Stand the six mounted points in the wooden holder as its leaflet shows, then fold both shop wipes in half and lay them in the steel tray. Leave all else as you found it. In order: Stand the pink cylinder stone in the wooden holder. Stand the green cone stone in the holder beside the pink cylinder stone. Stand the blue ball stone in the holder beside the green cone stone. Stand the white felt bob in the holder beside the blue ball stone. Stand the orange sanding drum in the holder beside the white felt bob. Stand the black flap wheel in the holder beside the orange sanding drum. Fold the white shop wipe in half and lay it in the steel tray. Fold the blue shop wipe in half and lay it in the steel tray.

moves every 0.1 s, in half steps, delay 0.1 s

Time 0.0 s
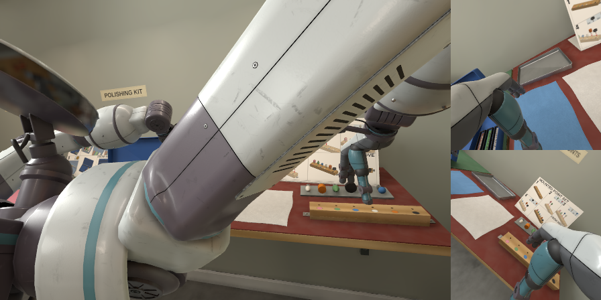C512 R581564403499600500513500599119t521486652i530630654m506630655e542465280 L453561479500600500487500401119t522514652i530370654m506370654e335524457

hold
R500496500e496490505 L500496500e502506501
R500488500e487468514 L500486500e506520505
R500476500e482448520 L500476500e509524504
R498466499e481436522 L498466499e510516502
R498456499e482432520 L500456500e511504501
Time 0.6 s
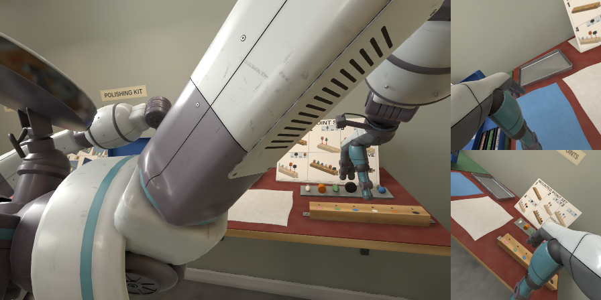C512 R581561403499600500513500599119t521486652i530630654m506630655e540459283 L453558479500600500487500401119t522514652i530370654m506370654e336527458

R501448498e479432517 L501448498502500501500e513498500
R500450500502500501500e483438514 L501450498e513492500
R500454500e486442511 L500454500e512488499
R502456501e491446511 L500456500e508482497
R502460501e495450511 L500460500e506480496
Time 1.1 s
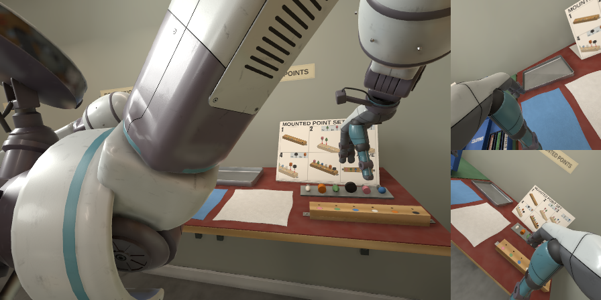C512 R581547403499600501513499599119t521486652i530630654m506630655e535442287 L453544479500600501487501401119t522514652i530370654m506370654e339526457

R500460500e493450510 L500460500e506480496
R500458500e491450509 L502458501e509480495
R500458500e492452507 L502460501e509478495
R500462500e495454506 L500462500e506478496
R500460500e496456505 L500460500e506478496
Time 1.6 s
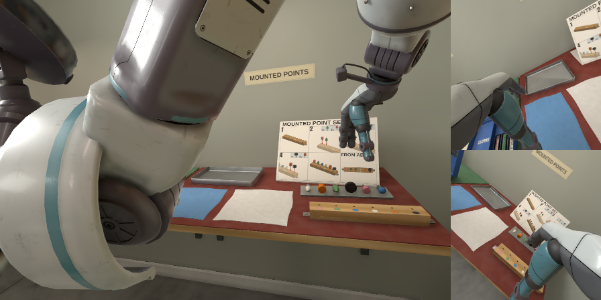C512 R581536403499600501513499599119t521486652i530630654m506630655e533428290 L453533479500600501487501401119t522514652i530370654m506370654e342520456

R500462500e499458502 L500460500e507478494
R498460499e500458500 L500458500e507476494
R497460501e500456500 L501458498e507476494
R500456500e499454502 L501458498e508476493
R500458500e501454503 L500458500e508476493
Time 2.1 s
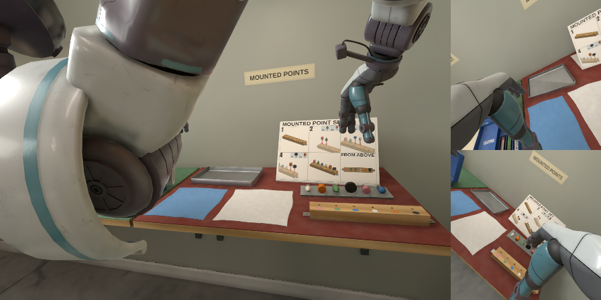C512 R581525403499600501513499599119t521486652i530630654m506630655e533417290 L453522478500600501487501401119t522514652i530370654m506370654e343514455

R500458500e500452504 L499458502e509478491
R500460500e499450506 L500460500e509482489
R502462501e501450507 L500464500e509484489
R501472503e508454510 L500474500e508490486
R501486503498500499500e508468510 L502490501e510506487
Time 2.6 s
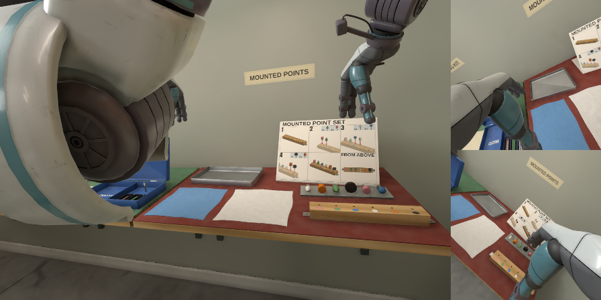C512 R581514403499600501513499599119t521486652i530630654m506630655e533404292 L453511479500600501487501401119t522514652i530370654m506370654e346508452

R499498502e503484508 L502502501498500499500e511520494
R500504500e498498504 Le509520500
L499498502
hold
hold
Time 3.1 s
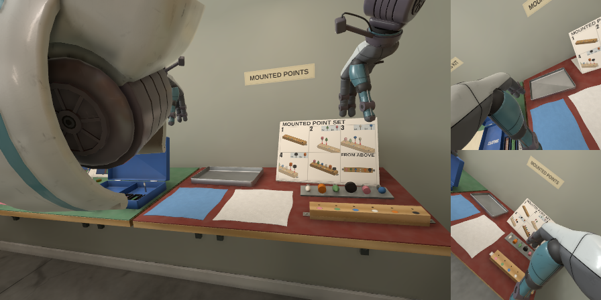C512 R581514403499600500513500599119t521486652i530630654m506630655e534400294 L453511479500600500487500401119t522514652i530370654m506370654e348511450

hold
B501502499
B503507496
B506512494
B509517491
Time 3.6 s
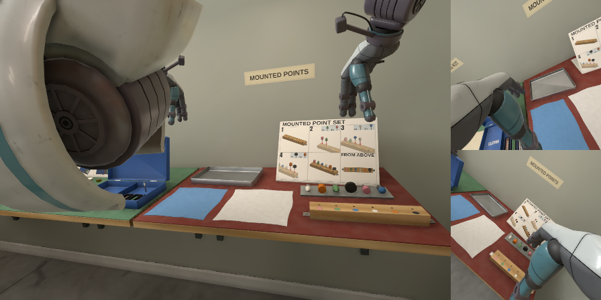C512 R581514403499600500513500599119t521486652i530630654m506630655e533399294 L454511479500600500487500401119t522514652i530370654m506370654e347511451

B511522489
B513526487
B515529485
B516532484
B517535482
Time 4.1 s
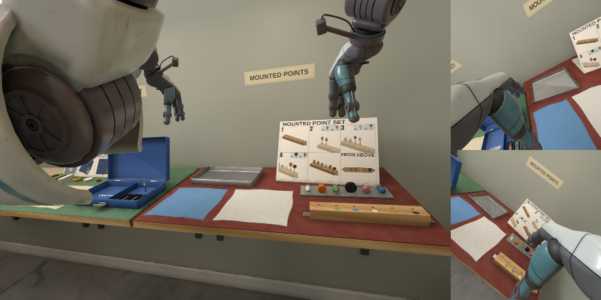C512 R572514403499600500518500598119t521486652i530630654m506630655e521400296 L449511486500600500482500402119t522514652i530370654m506370654e342511462

B518536482
B519537481
B519538481
B519537481
B519536481
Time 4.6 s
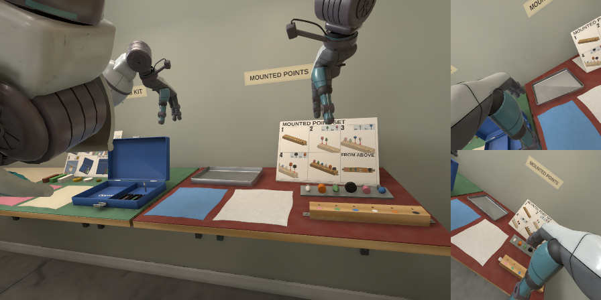C512 R560514405500600500525500597119t521486652i530630654m506630655e502399301 L442511495500600500475500403119t522514652i530370654m506370654e335511478

B518534482
B516532483
B514529485
B513526487
B511521489
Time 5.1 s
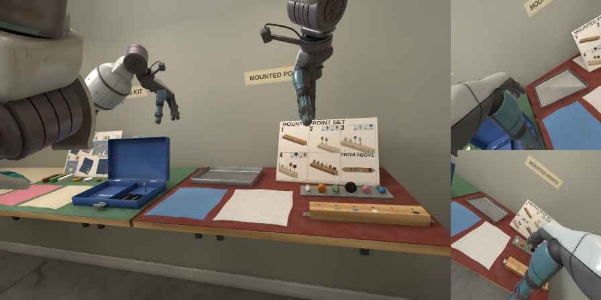C512 R550514407500600500531500595119t521486652i530630654m506630655e485399307 L438511504500600500469500405119t522514652i530370654m506370654e330511495

B508517492
B506512494
B504507496
hold
hold
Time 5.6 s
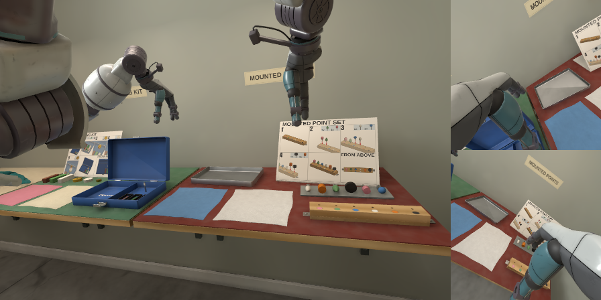C512 R546514408500600500533500594119t521486652i530630654m506630655e477399310 L436511508501600500467500406119t522514652i530370654m506370654e328511502

hold
hold
hold
hold
Ri499500500m500497500
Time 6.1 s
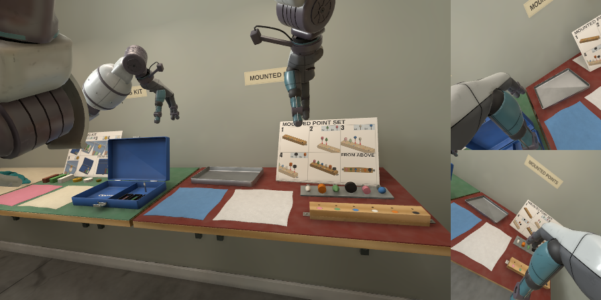C512 R546514407500600500533500594119t521486652i530630654m506630655e477399310 L437511508500600500467500406119t522514652i530370654m506370654e328511502

Ri497500500m500476497
Ri494500499m501442479
Ri493500499m502432450
Rm502451445
Rm502480460
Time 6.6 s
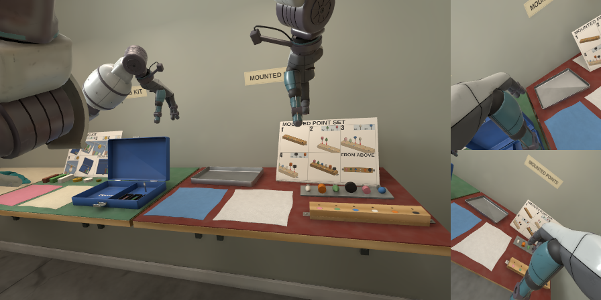C512 R546514407500600500533500594090t521486652i523629653m507564621e477399310 L437511508500600500467500406119t522514652i530370654m506370654e328511502

hold
Rm501499495
Rm500500498
hold
R504504502502502501500t500503501i499490502
R511510505504508502500t500507501i499486502
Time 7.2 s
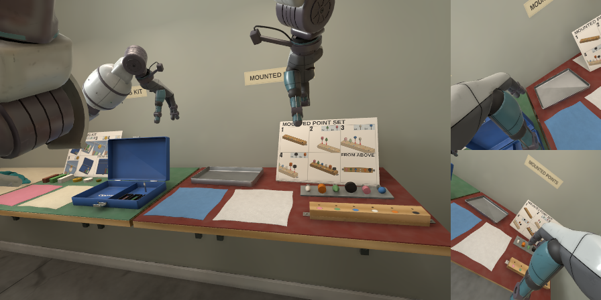C512 R546514407500600500533500594085t521486652i522629653m508554593e477399310 L437511508500600500467500406119t522514652i530370654m506370654e328511502

R527524512507516503500t500510501i500484501
R543540522513526506500t500511500i500488500
R559556529517538510500t500510500i500489500
R574568536521546512500t500510500i500490500
R581576539524552511500t500511500i500489500
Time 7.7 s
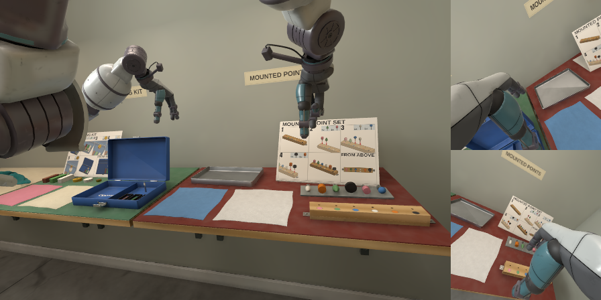C512 R554521412495599509551494586062t522500653i521609654m508554593e485404313 L437511508500600500467500406119t522514652i530370654m506370654e328511502

R582580542525556512500t500512500i500489500
R584580543526556510500t500512500i501489500
R584582543526556510500t500511500i501489500
R581580544526556510500t500511500i501489500e581594519
R581582544526556510500t500510500i501490500e579608510
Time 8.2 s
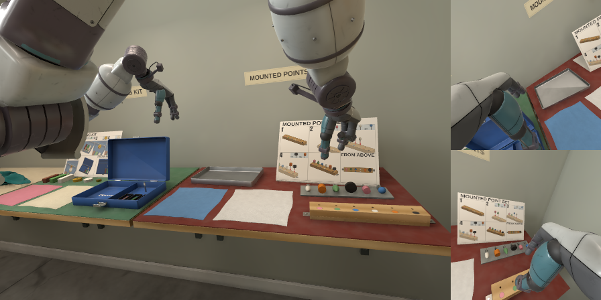C512 R579544425496593536589487545034t522518653i522591654m508554593e506420322 L437511508500600500467500406119t522514652i530370654m506370654e328511502

R582582542525556512500t500510500i500496500e576622506
R581582544524556511500t500510500i500496500e573632509
R579578545523552508500t500501500i499500500e566638510
R573574542521546507500t500503499i501492499m500500499e557642510
R562568537519540506500t500501500i500499500m500500501e543634506
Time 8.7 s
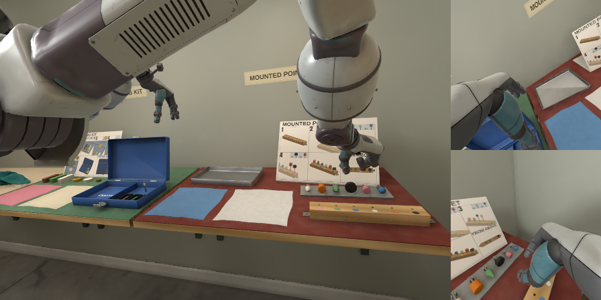C512 R601565436509584554600492496019t522529653i523583655m508554593e525451326 L437511508500600500467500406119t522514652i530370654m506370654e328511502

R546546525514530504500t500504500m500500501e529608500
R530530516510520502500m500500501e517580497
R522518514508514501500t500503500i500497500m500500499e512564499
R520522514506512501500t501511497i502488497m500500496
R522522514506510501500t500501500i500501500m500500499
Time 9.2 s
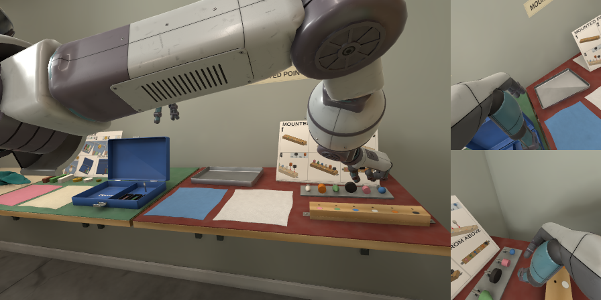C512 R611575442518579559597498474014t522533653i523580655m508554593e532476327 L437511508500600500467500406119t522514652i530370654m506370654e328511502

R523524513505510502500t499499501m500500501e508530521
R519520511504508502500
R510510507
R501502503
hold
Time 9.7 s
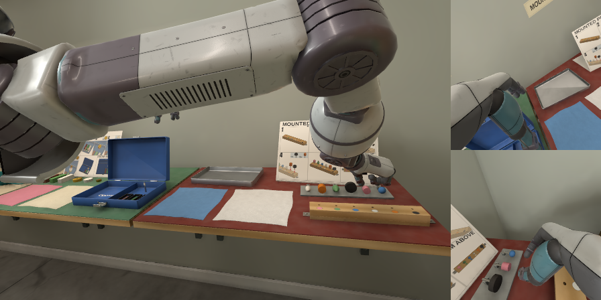C512 R616580444520577560595500468014t521534654i523582655m509554593e534481332 L437511508500600500467500406119t522514652i530370654m506370654e328511502

hold
hold
hold
R506506511
R511510525
R517518541502500501500
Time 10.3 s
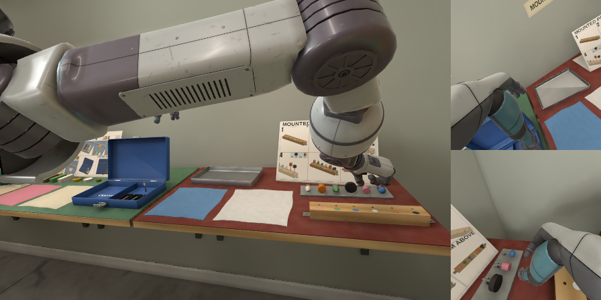C512 R616580445521577561595500468014t521534654i523582655m509554593e534481334 L437511508500600500467500406119t522514652i530370654m506370654e328511502

R522526552
R522532554500498500500e503510580
R519532550e501528560 Le500504500
R515534535e501538542
R511532525503500499500
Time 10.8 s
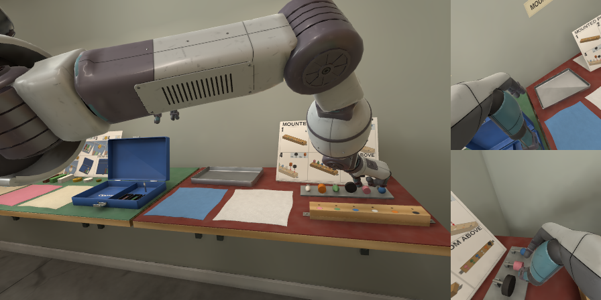C512 R621585456520577561595500469014t521534654i523582655m509554593e535481353 L437511508500600500467500406119t522514652i530370654m506370654e328511502

R506532511
R503524508
R501518503
hold
hold
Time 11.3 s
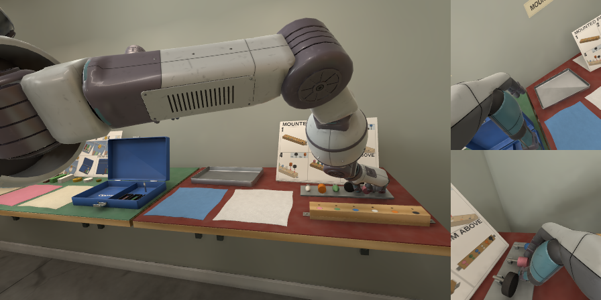C512 R624593461520576562595500469013t522534654i523582655m509554593e535487360 L437511508500600500467500406119t522514652i530370654m506370654e328511502

hold
Rt499503499
Rt499506499i500496500
R500502500t499506500
Rt499504500i500496500
Rt499501499i500498499
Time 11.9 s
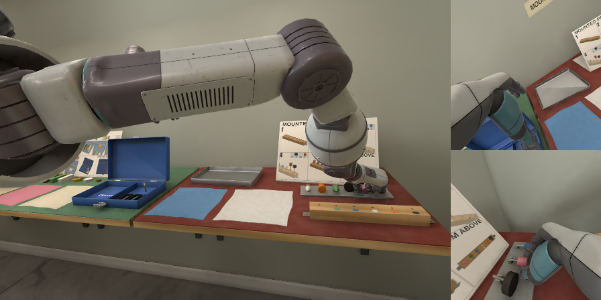C512 R624593461520576562595500469010t522537653i523581655m509554593e535487360 L437511508500600500467500406119t522514652i530370654m506370654e328511502

Rt500506498i501493498m500500497
Rt500511496i502488496m500499496
Rt500513497i502488497
Ri502488497m500500496
R500488500496498498500m500500496
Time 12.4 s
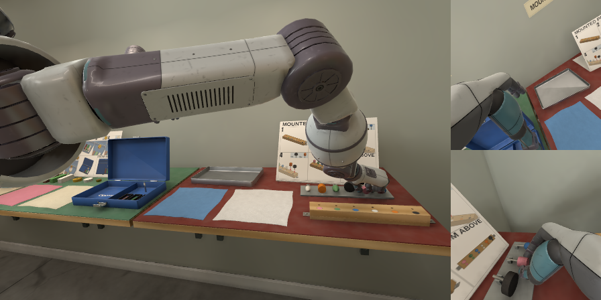C512 R624593461520576562595500469007t523538653i523579654m509554590e535487360 L437511508500600500467500406119t522514652i530370654m506370654e328511502

R500472500493496497500t500510497i501490497m500500496
R492448499485488493500t500505499i500494499m500500496
R479430493475480487500t501504499i501496499m500500496
R460432486464472482500t501505499i501495499m500500496
R446446480457468478500m500500497
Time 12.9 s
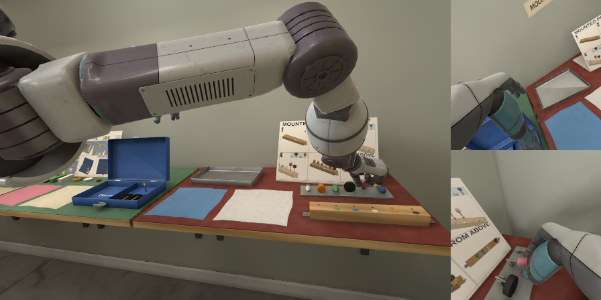C512 R622586461519580557597494475008t521538653i523579655m509554584e535480355 L437511508500600500467500406119t522514652i530370654m506370654e328511502

R438460476455464477500t501507498i501493498m500501497e493450466
R436468477454464477500t501508498i501492498e490446474
R433472478453462474500t501510497i501490497m500502498e487440485
R429478477452462476500t501511497i501489497e484436497
R428480476454464477500t502512497i502488497e479426508
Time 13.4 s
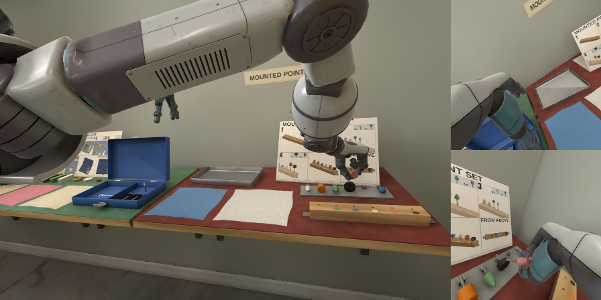C512 R605574454525593525594470517008t522539653i524579654m509555579e532467346 L437511508500600500467500406119t522514652i530370654m506370654e328511502

R428482474454464477500e474418523
R428484474452464476500
R428486474451464478500
R428490474451464478500e460418554
R428490476452464476500e456420563
